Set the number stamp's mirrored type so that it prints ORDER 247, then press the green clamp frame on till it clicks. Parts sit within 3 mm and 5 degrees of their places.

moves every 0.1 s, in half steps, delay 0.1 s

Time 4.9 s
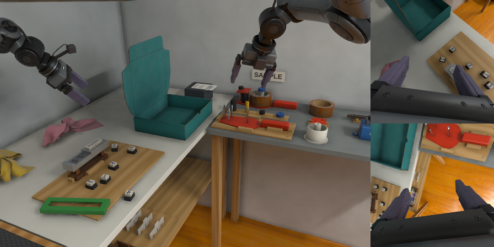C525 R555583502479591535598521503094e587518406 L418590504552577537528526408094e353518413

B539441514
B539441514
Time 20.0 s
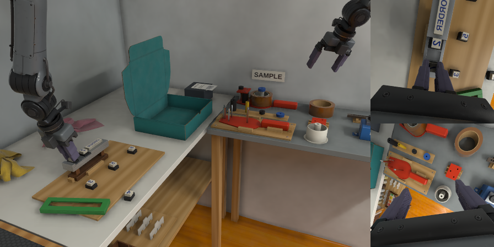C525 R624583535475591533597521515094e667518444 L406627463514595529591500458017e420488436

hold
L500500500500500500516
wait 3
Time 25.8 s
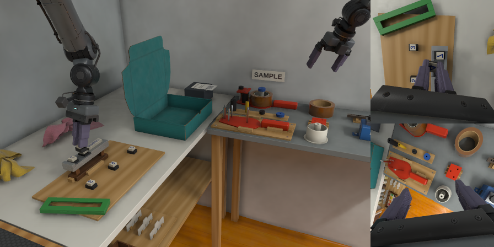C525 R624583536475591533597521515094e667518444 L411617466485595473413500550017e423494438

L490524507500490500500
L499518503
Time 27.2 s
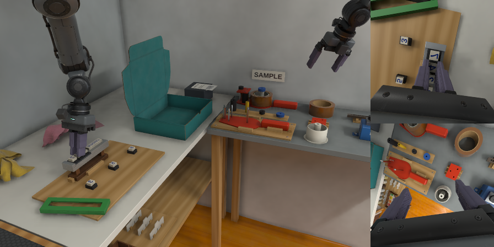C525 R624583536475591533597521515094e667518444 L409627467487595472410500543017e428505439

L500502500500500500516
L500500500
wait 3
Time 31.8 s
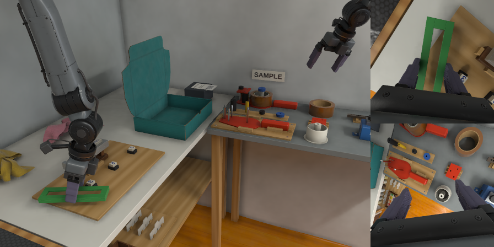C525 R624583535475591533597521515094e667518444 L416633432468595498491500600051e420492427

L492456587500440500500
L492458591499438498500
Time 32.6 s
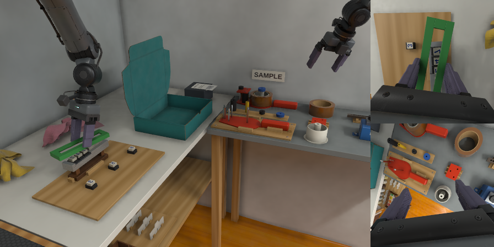C525 R623583536475591533597521515094e667518444 L413616471483595473415500553051e424497439

L502522535500476500500
L501534515498488501500
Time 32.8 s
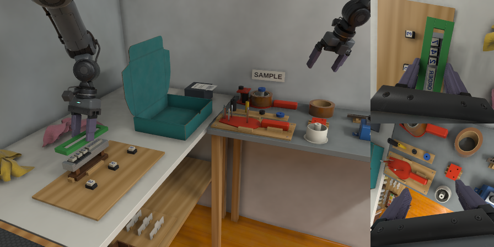C525 R624583536475591533597521515094e667518444 L413618475486595471410500544051e427503441

L500532504
L498518501
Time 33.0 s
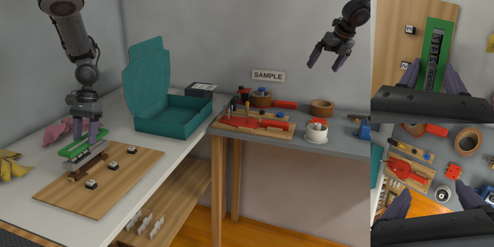C525 R624583536475591533597521515094e667518444 L413622476487595470410500543051e429507443

hold
hold
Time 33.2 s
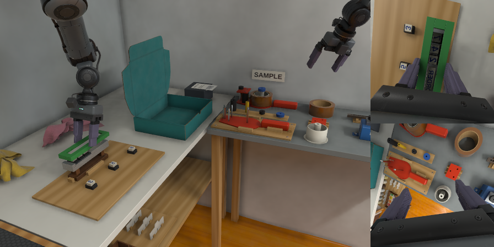C525 R624583536475591533597521515094e667518444 L413623476486595471410500543051e430507443

hold
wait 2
L500512500500498500500
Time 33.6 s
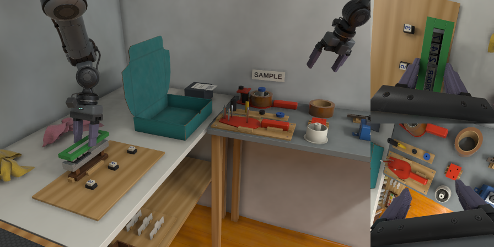C525 R624583536475591533597521515094e667518444 L413623476486595471410500543051e430507443

L502522499
L502522499
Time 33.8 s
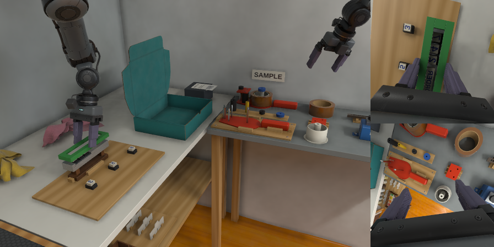C525 R623583536475591533597521515094e667518444 L413624476487595470409500542051e430508443

L500518500
L500516500
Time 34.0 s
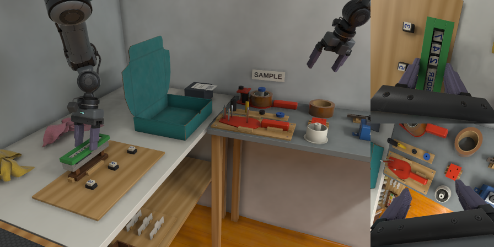C525 R624583536475591533597521515094e667518444 L413627476487595470409500542051e432510444

L502514499
L500508500
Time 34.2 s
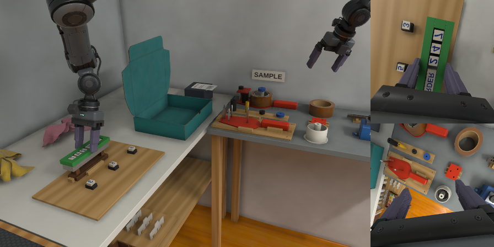C525 R624583536475591533597521515094e667518444 L413629476486594470409500542051e433512444

hold
hold
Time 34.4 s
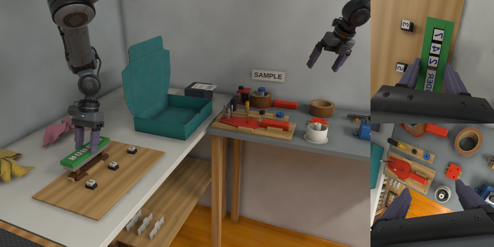C525 R624583536475591533597521515094e667518444 L413629476487595471409500542051e433512444

hold
L500506500
L500512500
L502518499
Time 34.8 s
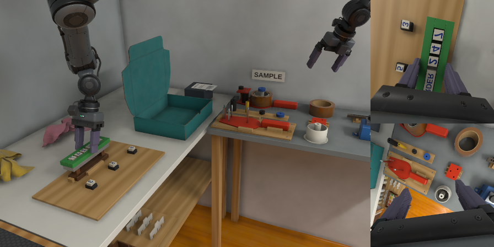C525 R623583536475591533597521515094e667518444 L413629476487595471409500542051e433512445

L502524499
L502526499
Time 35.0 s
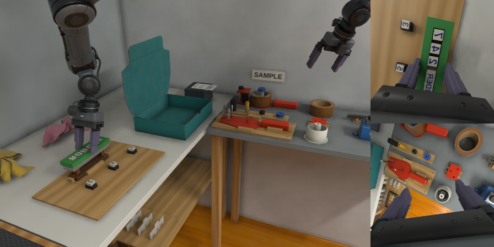C525 R623583536475591533597521515094e667518444 L413629476487595470409501542051e434513445

L502530499
L502532499
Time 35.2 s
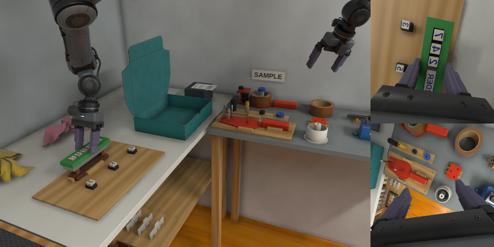C525 R623583536475591533597521515094e667518444 L413629476487594469409501542051e434513446

L502530499
L502522499
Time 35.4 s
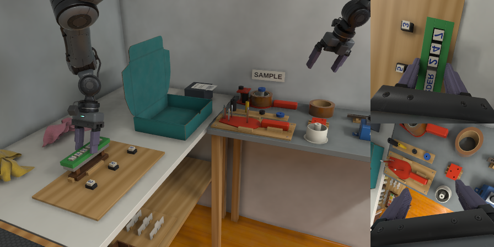C525 R623583536475591533597521515094e667518444 L413629476487594469409502542051e435513446

L502510499
L502502499
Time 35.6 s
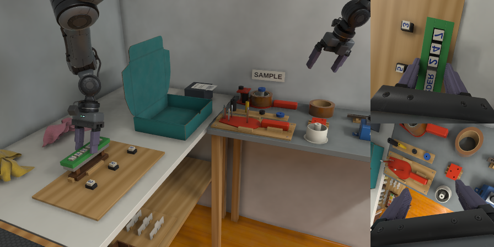C525 R623583536475591533597521515094e667518444 L413629476487594469409501542051e434513446

L500492500
hold
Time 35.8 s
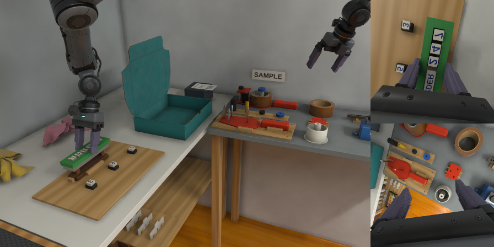C525 R624583536475591533597521515094e667518444 L413629476486594469409500542051e433513445

L499492503
hold
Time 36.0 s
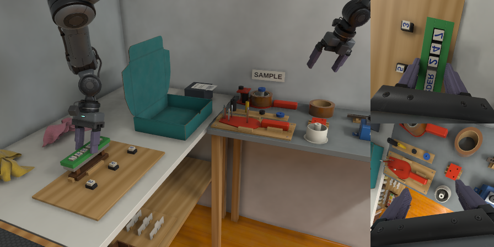C525 R624583535475591533597521515094e667518444 L413629476486595471409500542051e433512444

hold
hold
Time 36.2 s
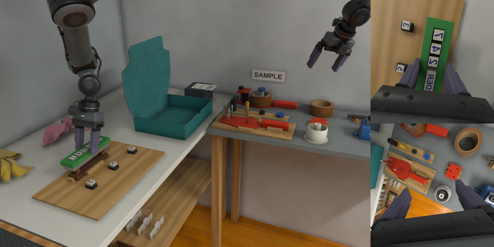C525 R624583535475591533597521515094e667518444 L413629476486595470409500542051e433512444

L499500503
L499502503500500500521
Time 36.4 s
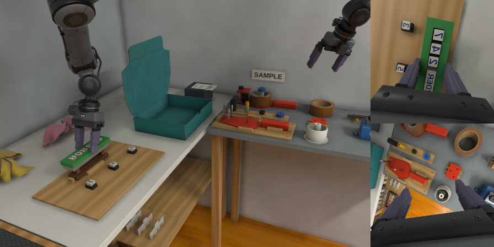C525 R624583535475591533597521515094e667518444 L413629476486595470409500542051e433512444

hold
hold
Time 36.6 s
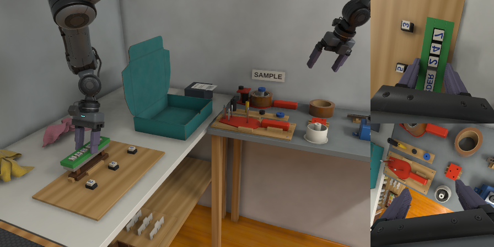C525 R624583535475591533597521515094e667518444 L413629476486594470409500542051e434513445

hold
hold
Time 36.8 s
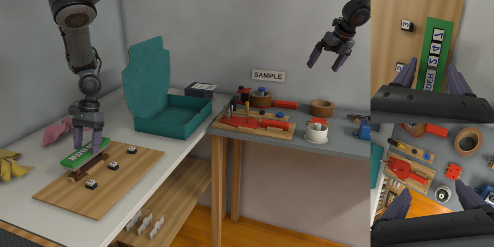C525 R624583536475591533597521515094e667518444 L413629476486594470409500542072e433512445

L501502497
L500498500
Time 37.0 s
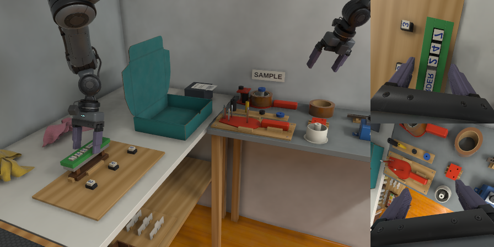C525 R624583536475591533597521515094e667518444 L413629476486594470409500542072e433512445

L500480500
L504458498500500500507
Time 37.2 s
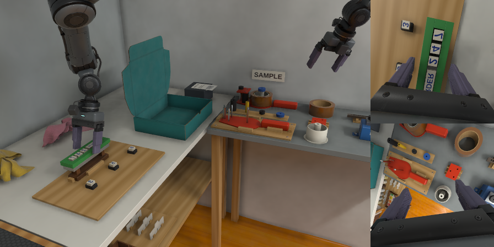C525 R624583536475591533597521515094e667518444 L413627476486595470409500542072e432511444

L509438491
L518426487500500500518
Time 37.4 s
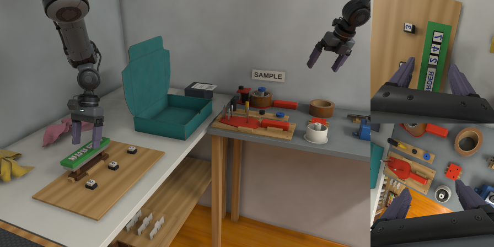C525 R624583536475591533597521515094e667518444 L414620475486595471409500542072e428505442

L526420480
L531422478499500498522
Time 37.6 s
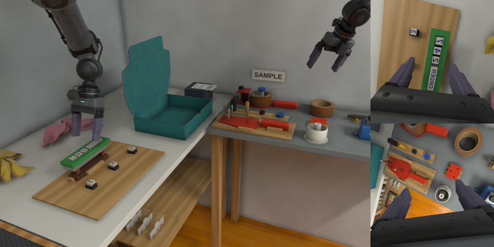C525 R624583536475591533597521515094e667518444 L417612473486595471409499542080e424496440

L529438481
L519458488
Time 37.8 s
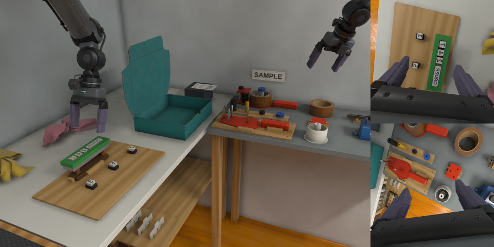C525 R623583536475591533597521515094e667518444 L420604471486595471410500543094e421487440

L510478493
hold
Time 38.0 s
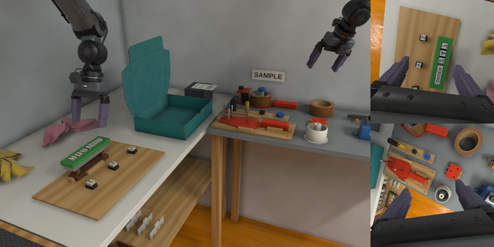C525 R624583536475591533597521515094e667518444 L421602470486595471409500542094e420483441

hold
hold
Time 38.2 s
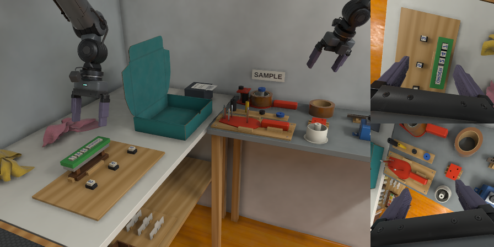C525 R624583536475591533597521515094e667518444 L421601470487595470409500542094e420483441

hold
hold
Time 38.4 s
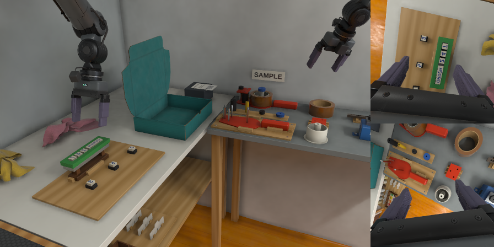C525 R624583536475591533597521515094e667518444 L421602470487595470409500542094e420483441

hold
hold
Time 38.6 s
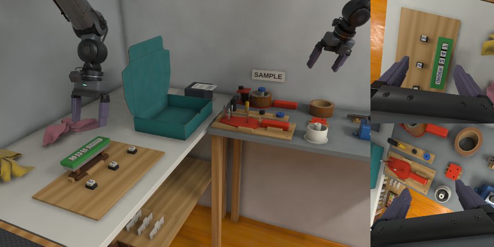C525 R624583536475591533597521515094e667518444 L421602470487595470409500542094e420483441

hold
hold
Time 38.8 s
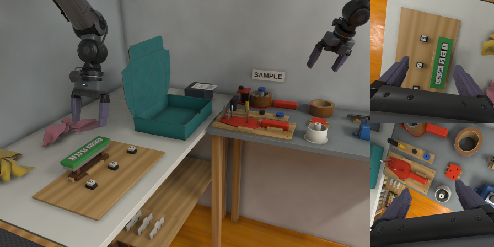C525 R624583536475591533597521515094e667518444 L421602470487595470409500542094e420483441

done
